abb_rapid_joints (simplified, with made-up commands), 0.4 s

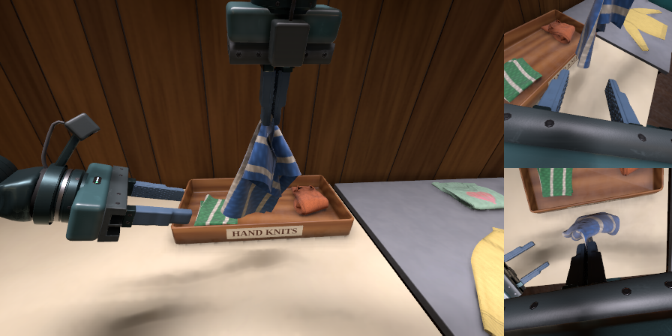R joints 137 21 -91 88 -61 100 66, 405 -51 1142, 27 2 -96, 7 -100 0, 2. L joints 103 73 -86 136 109 -34 -6, 380 92 1012, 36 -83 -43, -92 -40 0, 51. Torso joints 255. Base. Camera 120 -6 1211, 88 -6 -47, -7 -100 0
T_ROB_R: MoveAbsJ [137.1,21.3,-91.0,88.3,-60.6,99.8,65.7], v10, fine, tool0;
T_ROB_R: g_MoveTo 2.4;
T_ROB_L: MoveAbsJ [102.5,73.2,-86.5,135.5,108.8,-34.1,-5.5], v10, fine, tool0;
T_ROB_L: g_MoveTo 51.0;
Set_torso [254.8];
Set_base [0.0,0.0,0.0];

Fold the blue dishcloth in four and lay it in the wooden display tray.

T_ROB_R: MoveAbsJ [138.7,20.0,-93.8,86.4,-58.0,99.8,83.9], v30, fine, tool0;
T_ROB_R: g_MoveTo 0.6;
T_ROB_L: MoveAbsJ [105.1,73.2,-87.9,140.3,94.3,-31.8,12.7], v50, fine, tool0;
Set_base [0.0,0.2,0.0];
